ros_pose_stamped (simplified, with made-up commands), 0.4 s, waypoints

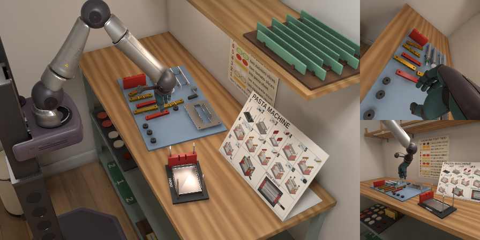R 494 -23 153, 4 -2 -100, 23 97 -1, 33, tips 15 23 124, 21 70 126, 4 71 125, -12 71 122, -27 72 110. Base. Camera -47 -1334 1290, 33 68 -65, 90 -44 -1
pose: {position: {x: 0.4940, y: -0.0227, z: 0.1527}, orientation: {x: 0.113, y: 0.993, z: -0.006, w: 0.019}}
gripper: {position: 0.0326}
thumb: {thumb_x: 0.0153, thumb_y: 0.0229, thumb_z: 0.1243}
index: {index_x: 0.0212, index_y: 0.0705, index_z: 0.1257}
middle: {middle_x: 0.0040, middle_y: 0.0707, middle_z: 0.1250}
ring: {ring_x: -0.0124, ring_y: 0.0705, ring_z: 0.1218}
little: {little_x: -0.0274, little_y: 0.0724, little_z: 0.1095}
base: {forward: 0.0000, left: 0.0000, turn_left: 0.000}

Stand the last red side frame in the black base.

pose: {position: {x: 0.5026, y: 0.1425, z: 0.1397}, orientation: {x: 0.096, y: 0.995, z: -0.004, w: 0.009}}
gripper: {position: 0.0329}
thumb: {thumb_x: 0.0152, thumb_y: 0.0229, thumb_z: 0.1245}
index: {index_x: 0.0212, index_y: 0.0704, index_z: 0.1257}
middle: {middle_x: 0.0041, middle_y: 0.0707, middle_z: 0.1250}
ring: {ring_x: -0.0123, ring_y: 0.0710, ring_z: 0.1217}
little: {little_x: -0.0274, little_y: 0.0718, little_z: 0.1095}
